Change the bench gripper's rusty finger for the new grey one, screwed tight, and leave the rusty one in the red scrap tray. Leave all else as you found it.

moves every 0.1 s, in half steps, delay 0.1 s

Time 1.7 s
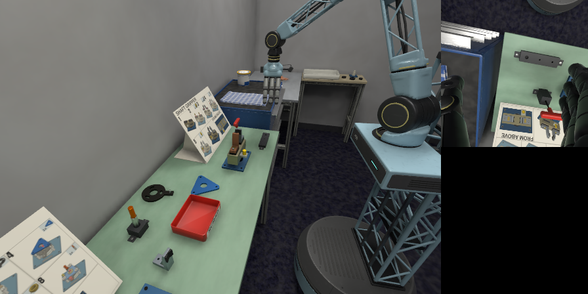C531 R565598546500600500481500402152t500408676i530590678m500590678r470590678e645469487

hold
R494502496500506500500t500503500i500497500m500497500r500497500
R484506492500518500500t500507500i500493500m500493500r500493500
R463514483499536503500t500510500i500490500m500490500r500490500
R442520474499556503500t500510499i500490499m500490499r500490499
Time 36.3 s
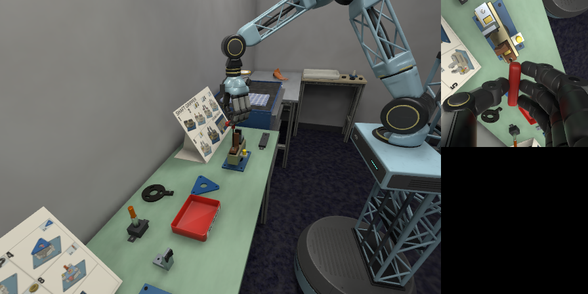C531 R511594462500600491557493418012t500481675i530517678m500516677r470516677e615479486

R501496497501594502500
R501498497500592500500
R499498498500590500500
R499500498500588500500
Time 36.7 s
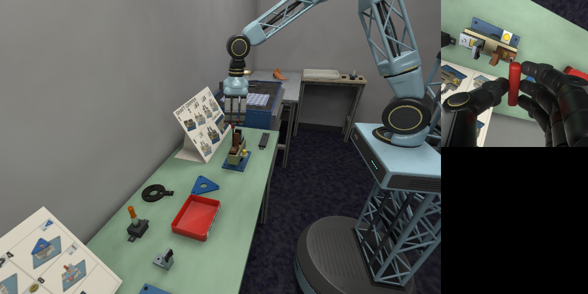C531 R510594462493600494485493401012t500481675i530517678m500516677r470516677e618473473

R501498497501588502500
R499500498501586502500
R499498498500584500500
R498500496500584500500e498496473
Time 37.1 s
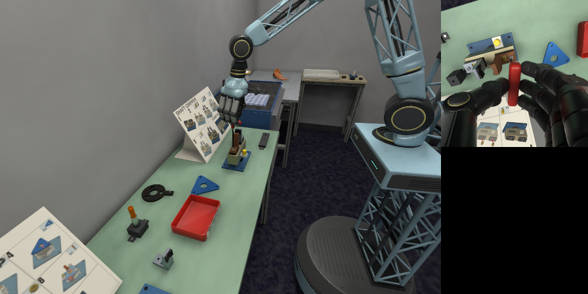C531 R510594462491600499430493428012t500481675i530517678m500516677r470516677e619470464

R497500499500584500500
R499498498500584500500
R497498499500582500500
R497498499501582502500
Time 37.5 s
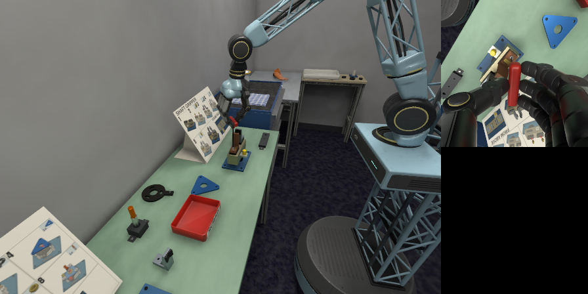C531 R510594462492600505402493481012t500481675i530517678m500516677r470516677e617470459

R498500501501584502500
R498498501500584500500
R497500499500586500500
R498500501500588500500
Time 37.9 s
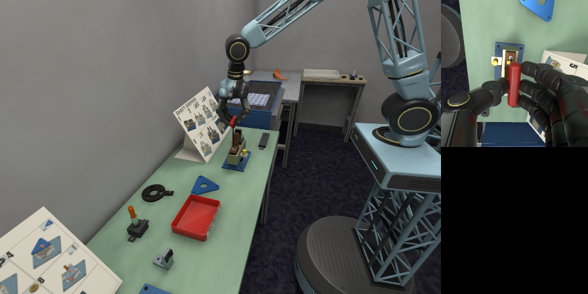C531 R510594462496600508406493533012t500481675i530517678m500516677r470516677e615470455

R498500501500588500500
R499498503500588500500
R499500503500592500500
R499500503500594500500
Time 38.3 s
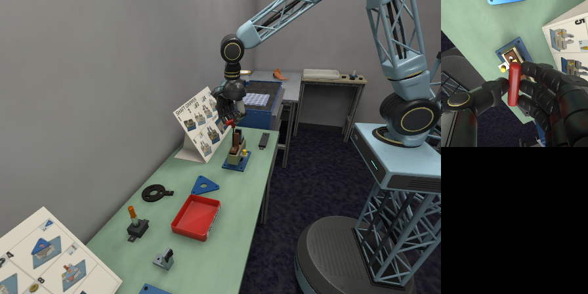C531 R509594462502600509452493587012t500481675i530517678m500516677r470516677e611472449

R499500503500594500500
R501500502500596500500
R501500502501598502500
R501500502500598500500r500489496e488506492
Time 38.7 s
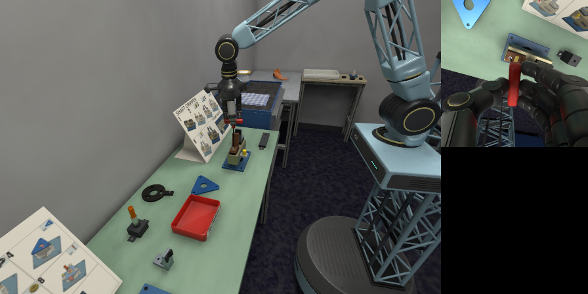C531 R510594462507600506519493598012t500481675i530517678m500516677r470516677e607473445

R501500502500598500500
R502500504500598500500
R503498501500598500500
R503498501500598500500
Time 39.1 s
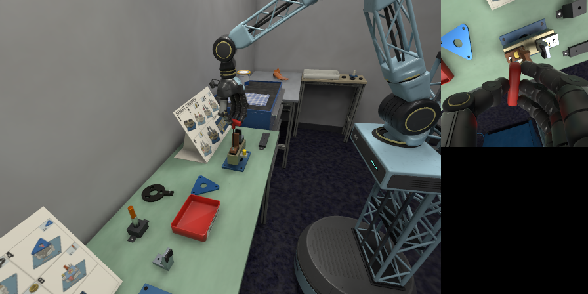C531 R510594463509600500579493561012t500481675i530517677m500516677r470516677e606474443

R502500504500598500500
R503500501500586500500
R502498499500568500500
R502498499500542500500
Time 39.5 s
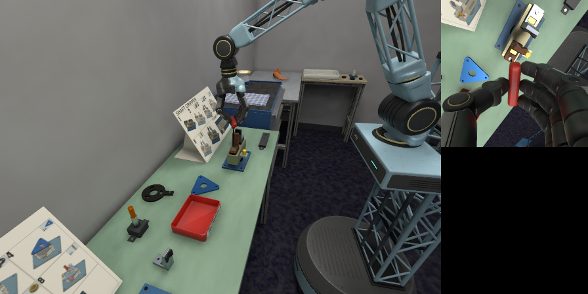C531 R510594463508600495599493510012t500481675i530517677m500516677r470516677e605474441

R501500502
hold
hold
R497502499500500500500
R497504497
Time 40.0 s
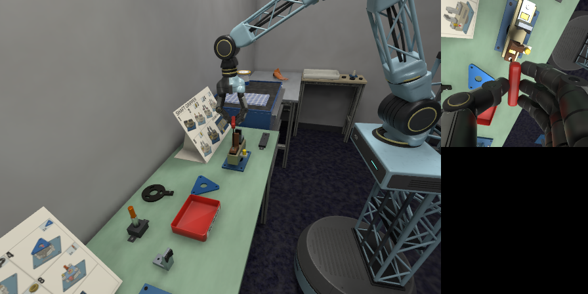C531 R510594463507600494600493497012t500481675i530517677m500516677r470516677e606474440

R497506499
R500504500
R500506500
R500508500
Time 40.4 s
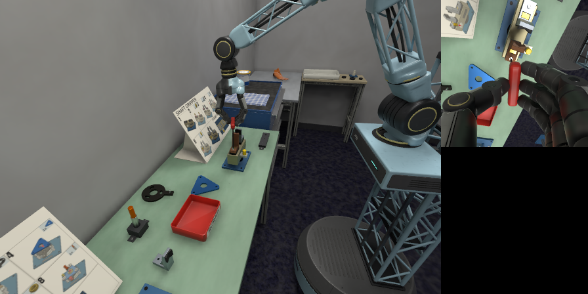C531 R510595463507600494600493497012t500481675i530517677m500516677r470516677e605475439

R500508500
hold
hold
R500502500500478500500
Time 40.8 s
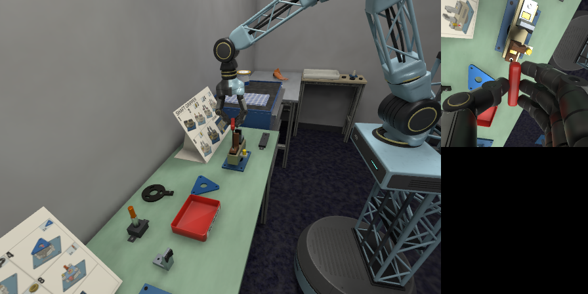C531 R510596463507600494600493497012t500481675i530517677m500516677r470516677e604475439

R500502500500454500500
R499502498500428500500
R499502498501410502500
R499502498501400502500
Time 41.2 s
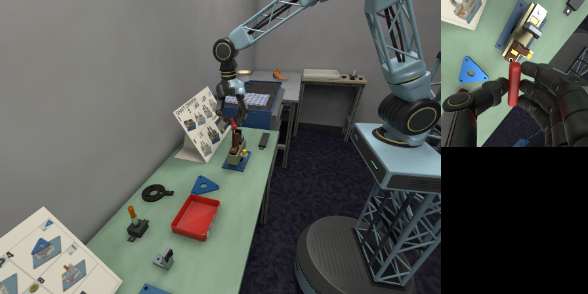C531 R510596463508600496596493525012t500481675i530517677m500516677r470516677e604475441

R501502497500398500500e506498521
R499502498502398499500
R499502498502398499500
R501502497500400500500
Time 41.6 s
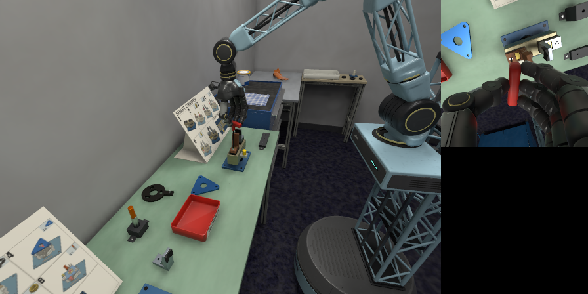C531 R509596462508600504548493587012t500481675i530517677m500516677r470516677e606474445

R501502497500402500500
R503502501500402500500
R502502499501404502500
R502502499501406502500
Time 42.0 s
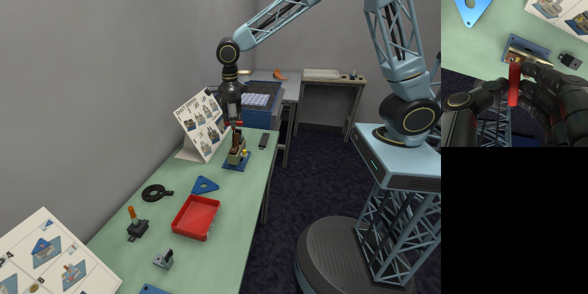C531 R509596462504600508480493598012t500481675i530517677m500516677r470516677e609473448

R504502498502406499500
R502502499502406499500
R502502499500408500500e518494529
R503502501500410500500
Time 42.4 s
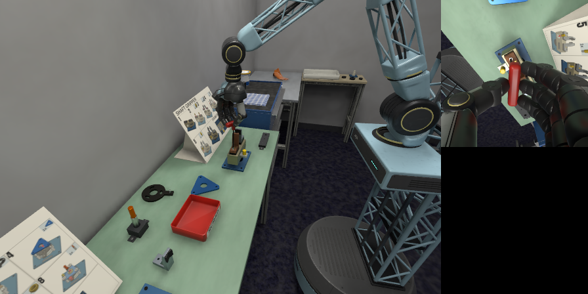C531 R510596462498600509424493565012t500481675i530517677m500516677r470516677e613471452

R503502501500410500500
R502502499500412500500
R503502501500414500500
R503502503500414500500
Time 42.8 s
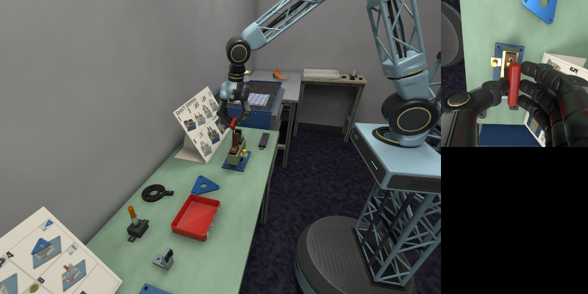C531 R510596461493600506401493515012t500481675i530517677m500516677r470516678e616470456

R501502502500414500500
R501502502500414500500
R501502502500414500500
R503502501500416500500
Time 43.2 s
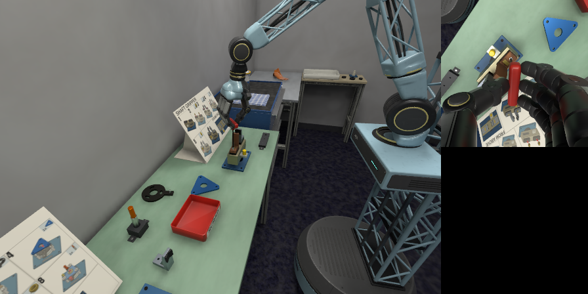C531 R510596462491600501415492448012t500481675i530517677m500516677r470516678e618471464

R503502501500416500500e503508544
R502504504500414500500
R500504504500412500500
R499504503500410500500
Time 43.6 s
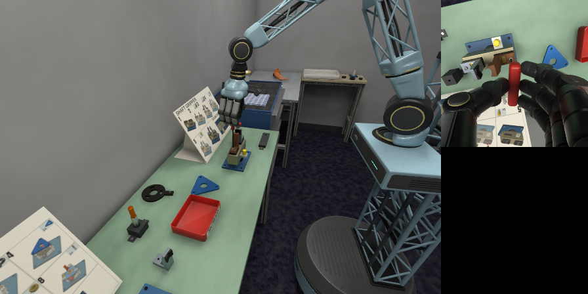C531 R510596462491600495460492409012t500481675i530517677m500516677r470516678e618473473

R498504501500408500500
R499504503500408500500
R501504502500406500500
R499504503502404499500
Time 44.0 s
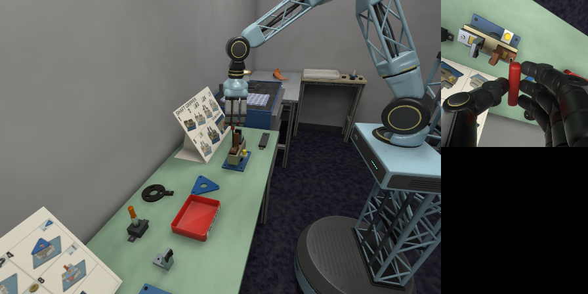C531 R510596462495600492516492402012t500481675i530517677m500516677r470516678e617476480

R496504502502402499500e482536557
R498504501500400500500
R499504503500398500500
R498504501502396499500
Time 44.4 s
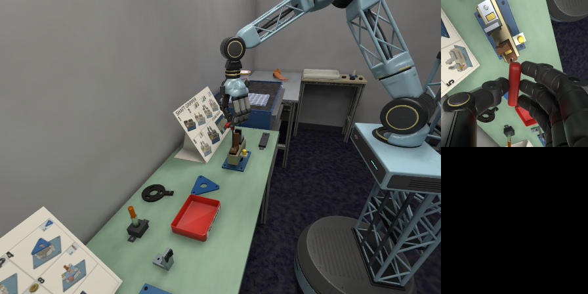C531 R510596463502600491581493442012t500481675i530517677m500516677r470516677e613484493

R497504499502406499500
R497504499500424500500
R500504500499450498500
hold
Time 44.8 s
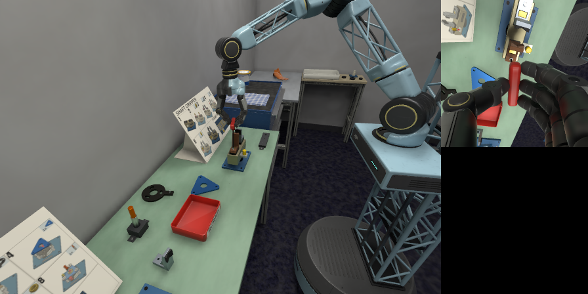C531 R510596463506600494600494500012t500481675i530517677m500516677r470516677e610490500

R500504500502494499500
hold
hold
R499494503500510500500
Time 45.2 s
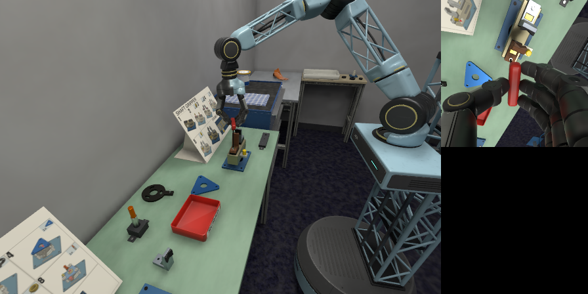C531 R510596462507600495600493505012t500481675i530517677m500516677r470516677e610490499

R501486502500520500500
R500486500500534500500
R502492499500550500500
R500498500500574500500
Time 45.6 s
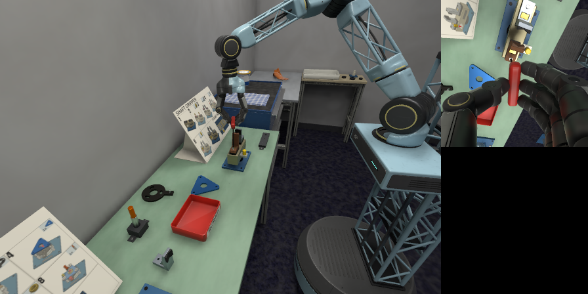C531 R510594463506600493599493487012t500481675i530517677m500516677r470516677e612487496

R503498501500592500500
R502498499500600500500
R500500500498600501500
R500500500498598501500
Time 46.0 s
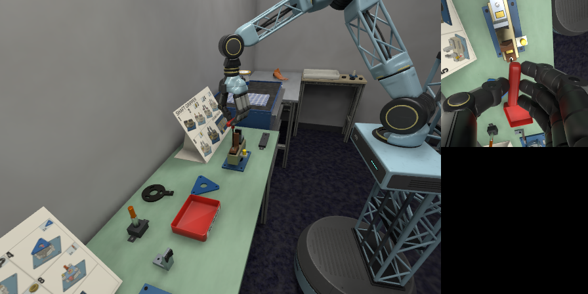C531 R510594463501600491571493430012t500481675i530517677m500516677r470516677e615480487

R502498499500596500500
R502496499500594500500
R500498500500592500500
R502500499500590500500
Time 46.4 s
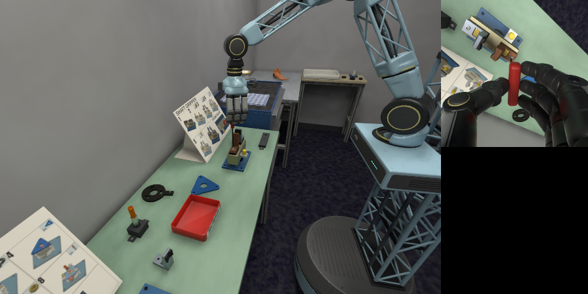C531 R510594462495600492509492401012t500481675i530517677m500516677r470516677e618474477

R501498497500588500500
R501498497501586502500
R500498500500586500500
R500500500500584500500
